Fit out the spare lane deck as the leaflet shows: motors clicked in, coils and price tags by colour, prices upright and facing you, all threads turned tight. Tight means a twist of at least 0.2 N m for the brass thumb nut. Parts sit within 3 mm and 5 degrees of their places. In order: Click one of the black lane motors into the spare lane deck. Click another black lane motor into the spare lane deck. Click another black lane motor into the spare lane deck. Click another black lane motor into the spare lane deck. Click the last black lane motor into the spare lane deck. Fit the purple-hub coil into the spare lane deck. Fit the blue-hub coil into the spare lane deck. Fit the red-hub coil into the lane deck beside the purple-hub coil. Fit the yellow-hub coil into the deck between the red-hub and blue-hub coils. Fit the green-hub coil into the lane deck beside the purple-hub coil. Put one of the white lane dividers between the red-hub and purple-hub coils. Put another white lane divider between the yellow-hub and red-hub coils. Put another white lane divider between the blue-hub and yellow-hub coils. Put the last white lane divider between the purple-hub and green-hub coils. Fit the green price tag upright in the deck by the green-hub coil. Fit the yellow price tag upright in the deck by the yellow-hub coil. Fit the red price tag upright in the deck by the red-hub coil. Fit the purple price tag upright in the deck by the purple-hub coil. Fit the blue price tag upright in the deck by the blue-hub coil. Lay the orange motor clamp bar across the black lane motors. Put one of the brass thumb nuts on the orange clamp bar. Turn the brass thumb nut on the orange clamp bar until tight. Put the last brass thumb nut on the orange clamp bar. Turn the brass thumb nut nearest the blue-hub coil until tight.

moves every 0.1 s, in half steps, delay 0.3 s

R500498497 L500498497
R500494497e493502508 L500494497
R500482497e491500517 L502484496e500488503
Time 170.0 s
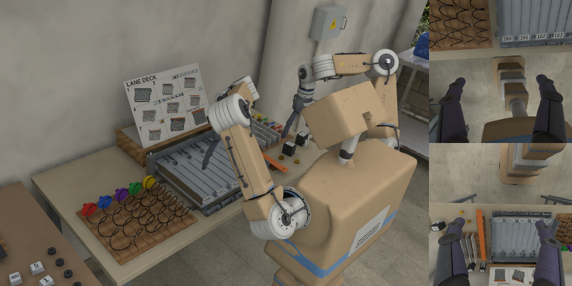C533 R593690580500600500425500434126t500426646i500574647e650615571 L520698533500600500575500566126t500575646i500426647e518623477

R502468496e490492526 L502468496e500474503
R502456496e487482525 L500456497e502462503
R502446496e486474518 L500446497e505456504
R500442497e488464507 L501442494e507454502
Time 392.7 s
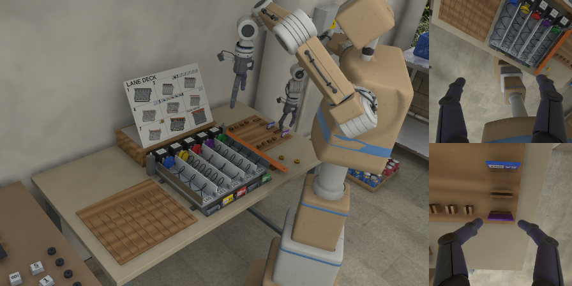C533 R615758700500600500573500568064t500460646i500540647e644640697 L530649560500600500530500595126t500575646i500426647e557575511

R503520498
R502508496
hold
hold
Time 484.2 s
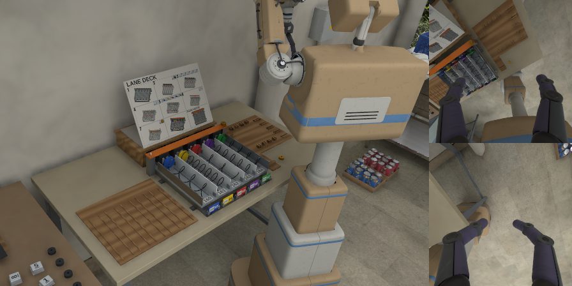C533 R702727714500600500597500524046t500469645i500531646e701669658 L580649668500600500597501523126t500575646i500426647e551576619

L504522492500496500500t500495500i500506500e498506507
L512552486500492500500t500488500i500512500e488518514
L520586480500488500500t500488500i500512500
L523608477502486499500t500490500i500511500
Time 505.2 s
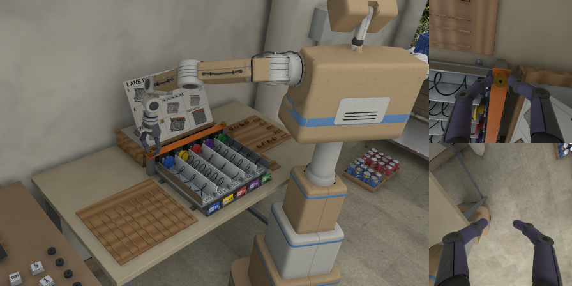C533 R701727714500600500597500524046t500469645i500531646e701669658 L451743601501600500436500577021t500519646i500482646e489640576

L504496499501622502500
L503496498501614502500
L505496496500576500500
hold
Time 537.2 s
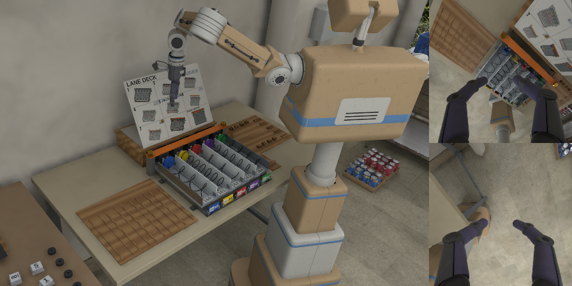C533 R701727714500600500597500524046t500469645i500531646e701669658 L474675595500600500509500600046t500531646i500469646e500588549

hold
L502498496
L502500496
hold
hold
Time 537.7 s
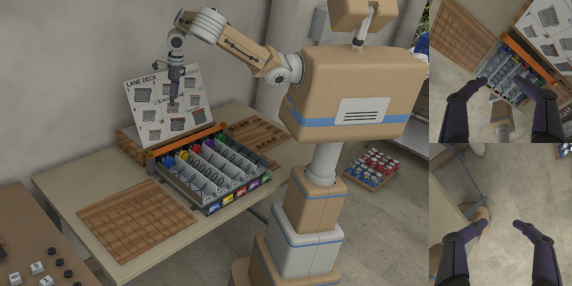C533 R701727714500600500597500524046t500469645i500531646e701669658 L474675594500600500509500600046t500531646i500469646e500588549

hold
hold
hold
hold
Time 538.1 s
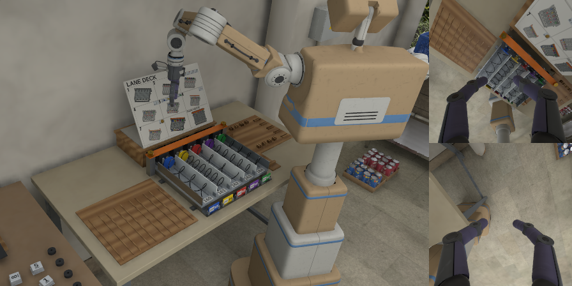C533 R701727714500600500597500524046t500469645i500531646e701669658 L473676594500600500509500600046t500531646i500469646e500588549

hold
hold
hold
hold
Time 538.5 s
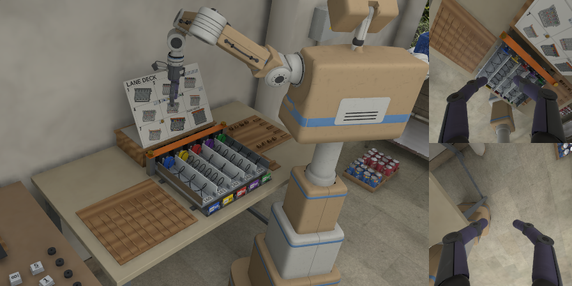C533 R701727714500600500597500524046t500469645i500531646e701669658 L474676594500600500509500600046t500531646i500469646e500588549

hold
hold
hold
hold
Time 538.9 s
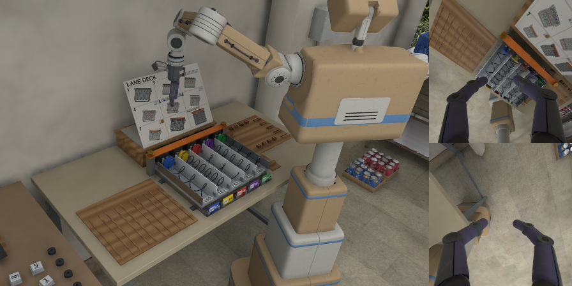C533 R701727714500600500597500524046t500469645i500531646e701669658 L474676594500600500509500600046t500531646i500469646e500588549

done
